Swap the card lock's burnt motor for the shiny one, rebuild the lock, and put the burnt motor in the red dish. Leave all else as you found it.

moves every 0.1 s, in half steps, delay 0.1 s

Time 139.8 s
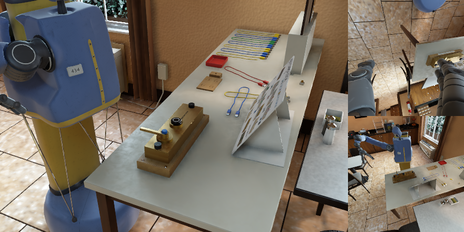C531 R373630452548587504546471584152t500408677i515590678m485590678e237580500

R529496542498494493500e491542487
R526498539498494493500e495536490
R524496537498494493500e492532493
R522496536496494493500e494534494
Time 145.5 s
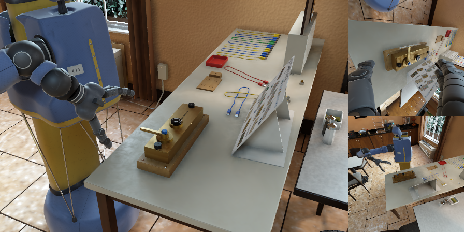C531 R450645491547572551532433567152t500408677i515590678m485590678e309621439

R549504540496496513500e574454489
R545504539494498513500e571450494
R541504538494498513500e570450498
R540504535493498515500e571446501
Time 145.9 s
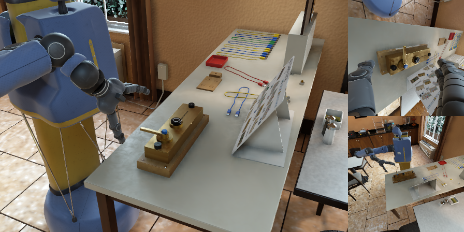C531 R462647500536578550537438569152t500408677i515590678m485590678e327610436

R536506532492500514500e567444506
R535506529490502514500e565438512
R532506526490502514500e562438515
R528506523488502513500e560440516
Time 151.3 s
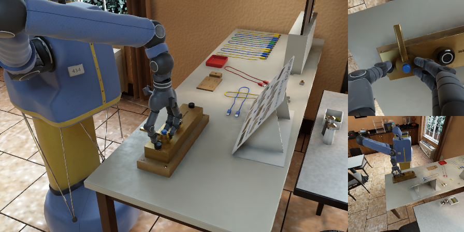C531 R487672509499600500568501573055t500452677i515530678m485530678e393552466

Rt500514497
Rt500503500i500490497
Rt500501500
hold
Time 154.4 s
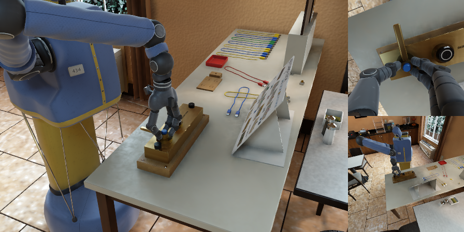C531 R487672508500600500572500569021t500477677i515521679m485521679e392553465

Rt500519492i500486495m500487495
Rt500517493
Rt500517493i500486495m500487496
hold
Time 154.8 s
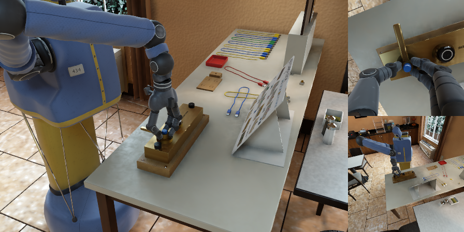C531 R487672508500600500572500569018t500479676i515520677m485520677e392553465

hold
R499490504
R499482504
R499476502
R499476502
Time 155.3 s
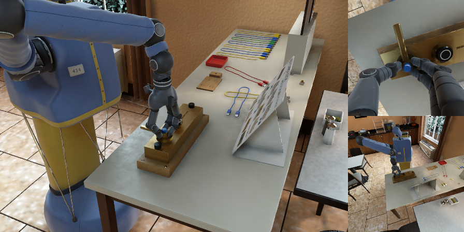C531 R487670509500600500572500569018t500479676i515520677m485520677e392552465

R501476502500502500500
R501474502e494488506
R499468502e491484510
R497464497500498500500e486484506
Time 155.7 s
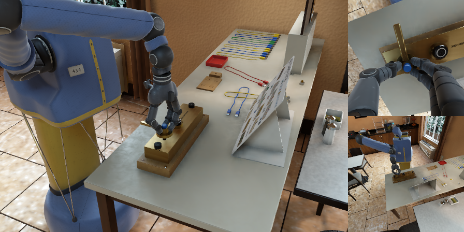C531 R487665508500600500573500569018t500479676i515520677m485520677e390550466

R482468471
R462478445500498500500
R450488424
R446494417499498502500e430508475
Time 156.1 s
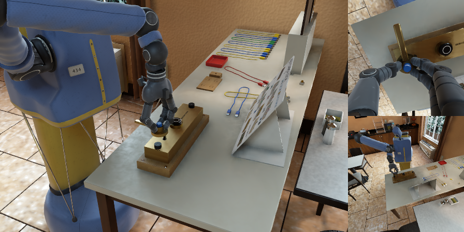C531 R482660500500600501572499570018t500479676i515520677m485520677e382548465

R445496414498496501500e429506478
R445500419e432512477
R448516424499498502500e441522474
R454536430499496502500e454530473
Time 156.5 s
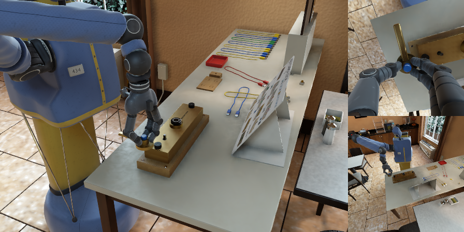C531 R470661481500600500570500571018t500479676i515520677m485520677e367550460

R472566454e480540471
R489586482498498499500e504548472
R496594499498498501500e517550472
R499588504498498499500e520550475
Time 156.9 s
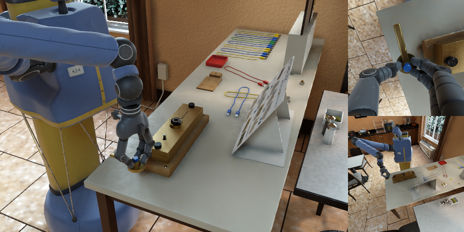C531 R464677472500600501569500573018t500479676i515520677m485520677e361558454

R499570504498498499500e517540480
R499548504e510530486
R501530504e505522489
R499518504e502516492
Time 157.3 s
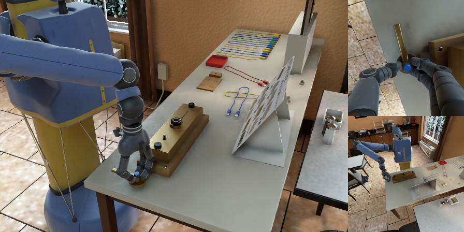C531 R464691472499600500568500574018t500479676i515520677m485520677e365565450

R499506502e499508496
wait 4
R499498502
hold
hold
R501502502
R501504502
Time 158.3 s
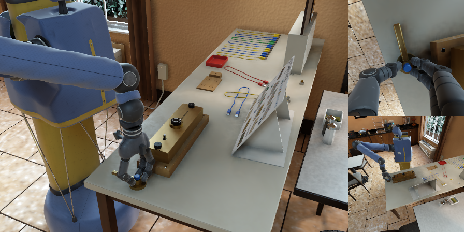C531 R464693472500600500568500574018t500479676i515520677m485520677e366567449

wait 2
Rt500509497i500493498m500494498
R499504502t500501500i500499500m500499500
Rt500498500i500502500m500502500
Rt500497500i500503500m500503500
Rt500496500i500504500m500504500
Rt500494501i500506501m500506501
Rt500492501i500507501m500507501
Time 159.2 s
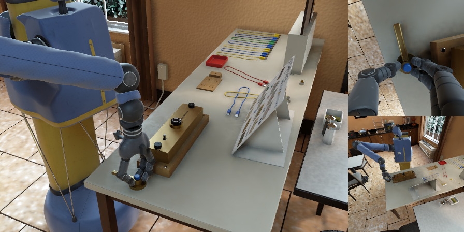C531 R464693472500600500568500574022t500477675i515522677m485522677e366567449

Rt500495501i500509502m500509502
Ri500509502m500509502
R501504504i500509502m500509502
R501496504i500508502m500509502
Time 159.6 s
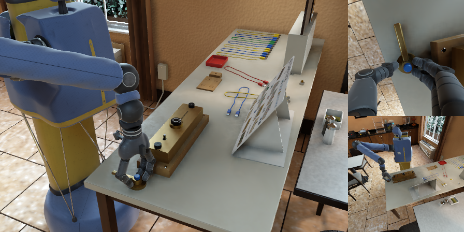C531 R464693472500600500568500574033t500470676i515526677m485526677e366567449

R501480504i500508503m500508503
R501464504500502500500m500505502
R499452504500508500500i500498500m500497500
R499438502500522500500t500505500i500493499m500493499e486474510
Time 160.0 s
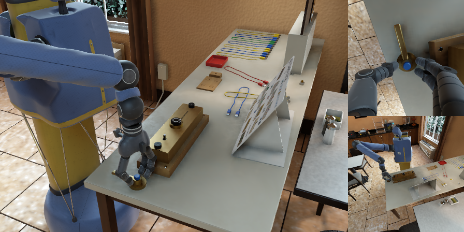C531 R464690472500600500568500573042t500470677i515534679m485534679e364566450

R501424502500538500500i500492499m500492499e485468514
R502414507499550502500i500493499m500493499e487468517
R505416512499556502500i500497499m500497499e493474515
R516428524499556502500t500508498i500493498m500494498e508476515
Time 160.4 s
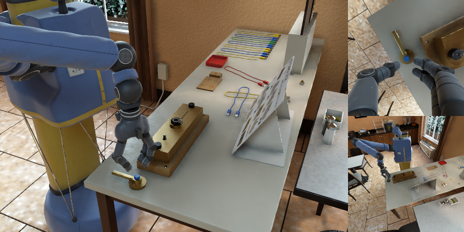C531 R464675473500600500585500553030t500474677i515527678m485527678e361559453

R530448540500556500500t500503499i500498499m500498499e528464525
R541468558500558500500t500507498i500495499m500495499e544458534
R547484573499556502500t500496501i500501501m500501501e559476526
R550496578500556500500m500501501e566498516
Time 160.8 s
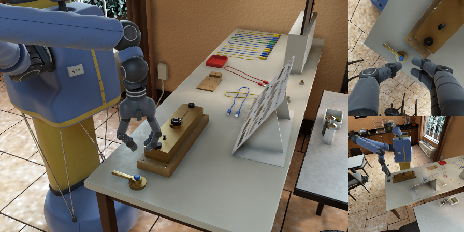C531 R470663480500600500599500513021t500479675i515522677m485523677e366551459

R549506573500558500500e564510509
R536516559501552498500e554518502
R521526536501540498500e533524493
R508526515501524498500
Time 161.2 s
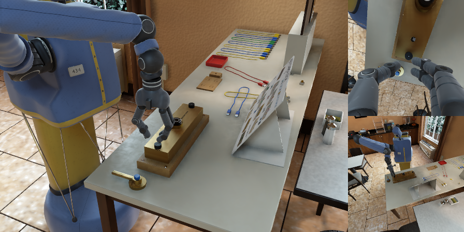C531 R480665495499600500596500472025t500475676i515523678m485523678e380551462

R503512505501510498500
hold
hold
hold
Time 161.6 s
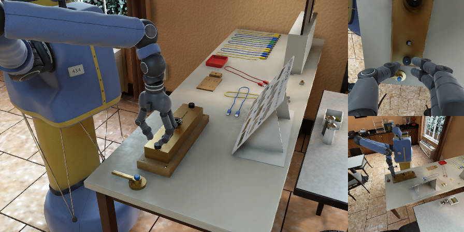C531 R481668497500600500592500461025t500475676i515523678m485523678e382553461

R501512504500514500500
R500526506500526500500
R500530506500522500500
R501522504500512500500
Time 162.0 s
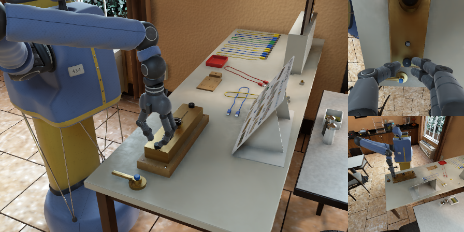C531 R481671497500600500588500453025t500475676i515523678m485523678e383556460

R501512504500506500500
R499502504
hold
Rt500504500i500496500m500496500
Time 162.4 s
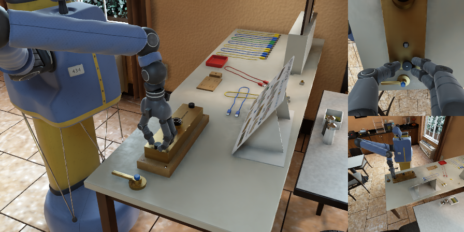C531 R481675497500600500585500447025t500475676i515523678m485523678e384558459

Ri500495500
Rt500505500m500496500
Rt500504500i500495500m500496500
Rt500504500i500495500m500496500
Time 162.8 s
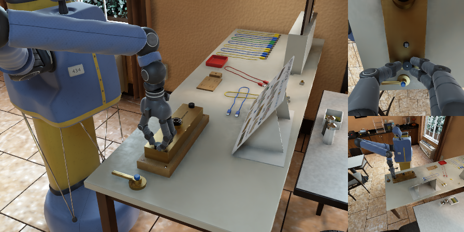C531 R481675497500600500585500447018t500479676i515519678m485520678e384558459

Rt500499500i500499500m500501500
Rt500505498i500497498m500497498
Rt500510496i500493497m500492497
Rt500515494i500489496m500489496
hold
Rm500490497
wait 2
R499496502500460500500t500518492i500486494m500486495e500492506
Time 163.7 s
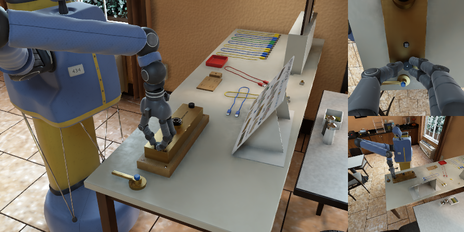C531 R481675497500600500585500447012t500482676i515517678m485517677e384558459

R499496502500420500500t500519491i500485494
R499496502500406500500t500520491i500484494m500486494e499484510
R500496500500406500500
R502496501500404500500e501482511
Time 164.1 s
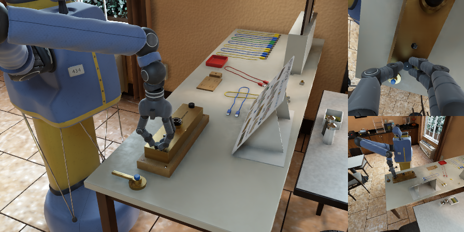C531 R481675497500600500600500491011t500483676i515516677m485517677e384555461

R501496502500404500500
R501496502500402500500e502480515
R501496502500402500500
R501496502500402500500e502482515
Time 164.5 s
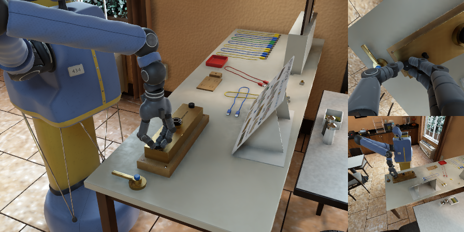C531 R481675496500600500581500559011t500482676i515516677m485517677e384551463

R501496502500402500500
R503496505500400500500e504480516
R503496505500400500500
R503496505500402500500e504480516
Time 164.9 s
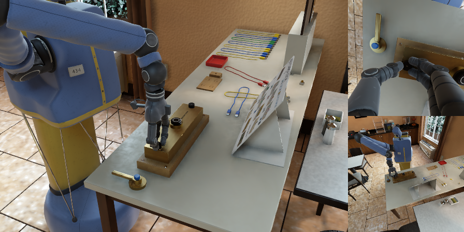C531 R482675496500600500520500598011t500482676i515516678m485516677e384546467

R501496504500402500500
R500496506500402500500e503480518
R500496506500402500500
R500496506500400500500e504478520
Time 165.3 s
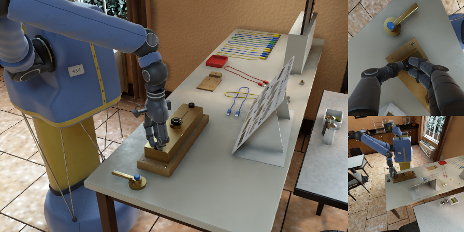C531 R482675496500600500449500586011t500482676i515516678m485516677e385541471

R500496506502402501500
R500496508502400501500e506478523
R498496508500400500500e505478525
R498496508500402500500e508480523
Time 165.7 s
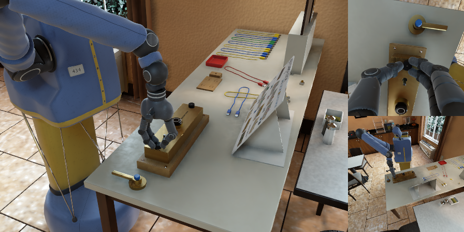C531 R483674497500600500404500528011t500482676i515516678m485516677e386536476

R498496506500402500500e506480523
R496496505500402500500
R496496505500400500500e507480525
R496496505502400501500
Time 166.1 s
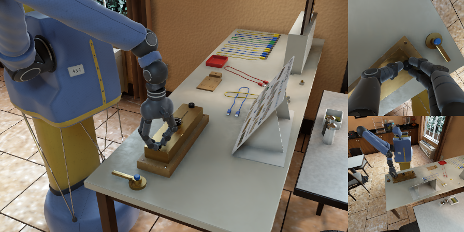C531 R483674497500600500410500457011t500482676i515516678m485516677e387531482

R496496505500402500500e509480526
R496496505500402500500
R497496503500402500500e510480530
R495496503500400500500
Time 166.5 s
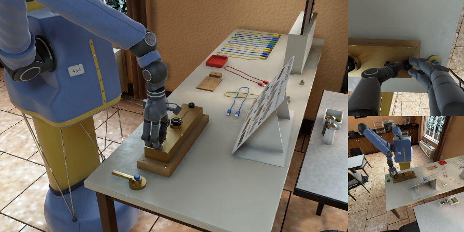C531 R482674498500600500463500407011t500483676i515516678m485517677e389525488

R495496503500400500500
R496496501499402502500e512482531
R498496501499428502500
R499496502500466500500
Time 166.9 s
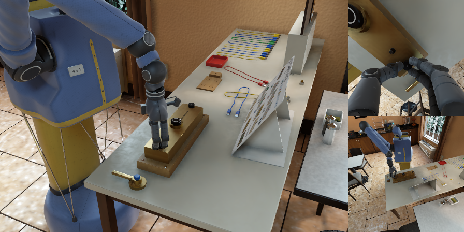C531 R482674498500600500535500406011t500482676i515516678m485517677e390521495

hold
hold
Rt500514495i500489496m500490497
R500496500500502500500t500504499i500497499m500497499e499512481
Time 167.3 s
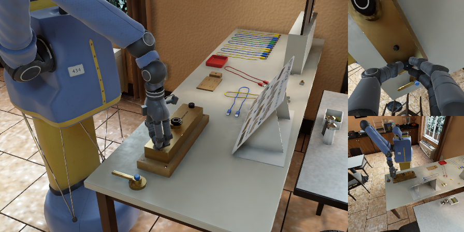C531 R482674498500600500549500413011t500483676i515516678m485517677e390520497

R500496500500506500500t500499500i500501500m500501500e497520470
R499496502500518500500t500498500i500502500m500502500e493528460
R501498504498550501500t500498499i500504500m500503500e485562420
R503498505498580501500t500496500i500506500m500504500e479598383
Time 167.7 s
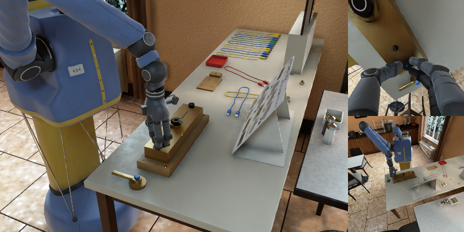C531 R482674497500600500546500411015t500480677i515517678m485518678e389523492

R502498501500596500500t500494500i500509500m500507500
R502498501500598500500i500508500m500507500
R502496507498598501500t500496500i500504500m500504500
R503496505498598501500m500501500
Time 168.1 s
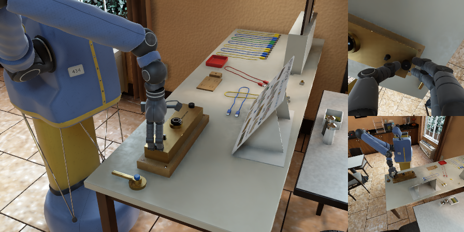C531 R482674497500600501479501402028t500475676i515526678m485525678e385538474

R501498502500598500500i500499500
R500500500500598500500e497530474
R500500500500598500500
R501498502498598499500e501524482
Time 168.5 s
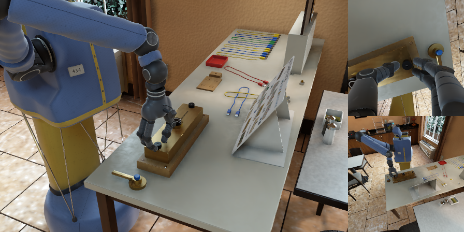C531 R482674497500600500419500442031t500472676i515526678m485526678e385544469

R501496502498598499500
R499498502500598500500e501524482
R500498500500600500500
R500498500500600500500
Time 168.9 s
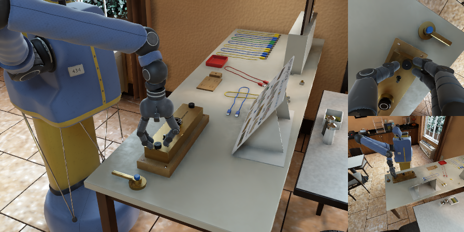C531 R482674497500600500401500512031t500472676i515526678m485526678e384549465

R498498501499598502500e501524484
R498498501499598502500
R501496504498596499500e501518490
R499498502498594499500e499506498
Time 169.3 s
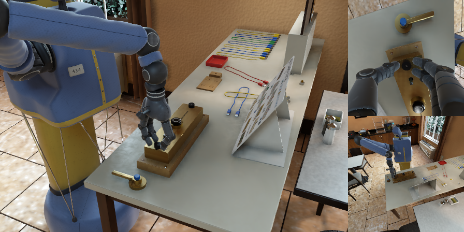C531 R482674496500600500428500569031t500472676i515526678m485526678e384553462

R498496501500588500500
R497496503500588500500e499516489
R498500501500590500500
R499498502500594500500e502520488
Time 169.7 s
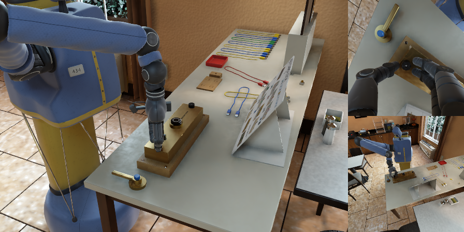C531 R482674497500600500498500600031t500472676i515526678m485526678e384555460

R499498504500596500500
R498496506500594500500
R499498504499594502500e503520489
R499498504499594502500
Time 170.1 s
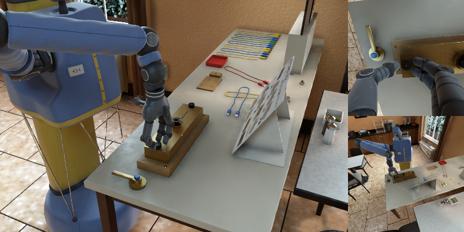C531 R482674497500600500556500583031t500472676i515526678m485526678e383560458

R498498506498594499500t500504500i500496500m500497500e501518490
R499498504498594499500t500505500i500495500m500496500
R501496504500594500500i500495500m500496500e501520490
R501498504500594500500t500505500i500495500m500496500
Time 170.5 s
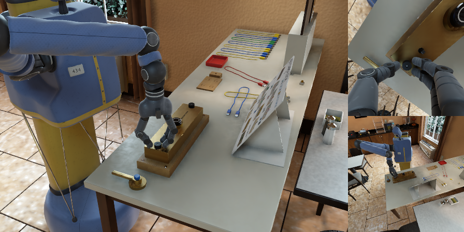C531 R481674497500600500599500517026t500475676i515523678m485524678e384563456

R501498504500594500500t500504500i500495500m500496500e501518490
R501498504500586500500t500504500i500495500m500496500
R499498504500554500500t500499500i500495500m500496500e499502498
Rt500499500i500499500m500496500e498488506
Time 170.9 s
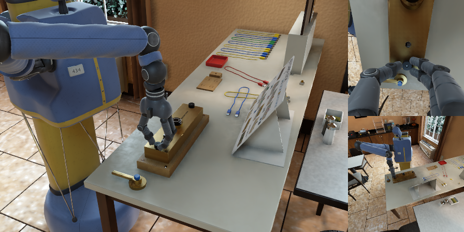C531 R481674497500600500587500451017t500479677i515518678m485520678e384566454

R499496502498496499500t500504499i500498499m500499500e497480510
R499498502500482500500t500510497i500494497m500495498e497482510
R499498502500452500500t500514495i500490496m500492496
R500496500500422500500t500510496i500492497m500493497e498486508
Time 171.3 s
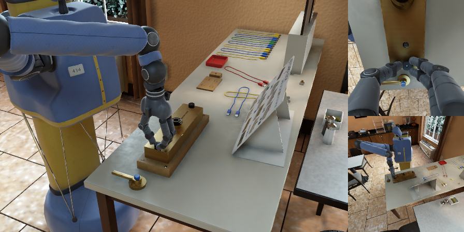C531 R481674497500600500585500448015t500480676i515517678m485518678e384562456

R500496500500408500500t500510496i500492497m500493497
R500496500500406500500t500512496i500491497m500492498e497484510
R500496500500406500500t500513495i500490496m500491497
R502496501500406500500t500514495e499482510
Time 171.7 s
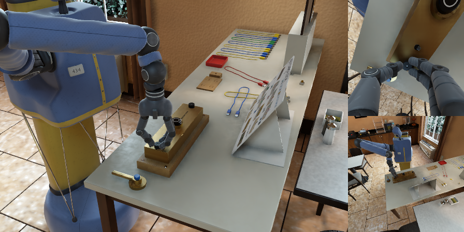C531 R481674497500600500600500509013t500481676i515516677m485517677e384558458

R501496502500406500500i500489496m500490496
R501496502500406500500e499484510
R503498503500408500500
R503496503500412500500e500500500
